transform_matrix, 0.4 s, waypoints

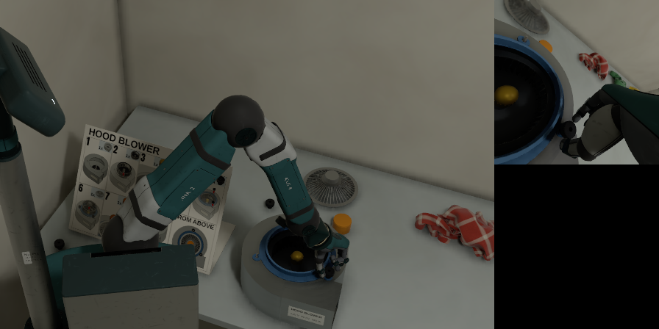R 149 -468 134, -20 1 -98, 42 -90 -10, 19, tips 15 23 124, 15 71 126, 7 43 74. Base. Camera -961 -40 1569, 72 -13 -68, -15 -99 4
matrix: 0.886 0.421 -0.196 0.149 0.432 -0.902 0.014 -0.468 -0.171 -0.097 -0.981 0.134; gripper: 0.019; thumb: 0.015 0.023 0.124; index: 0.015 0.071 0.126; middle: 0.007 0.043 0.074
base: 0.000 0.000 0.000

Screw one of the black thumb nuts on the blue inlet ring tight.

matrix: 0.624 0.695 -0.357 0.151 0.658 -0.714 -0.238 -0.467 -0.421 -0.086 -0.903 0.134; gripper: 0.015; thumb: 0.015 0.027 0.125; index: 0.015 0.064 0.126
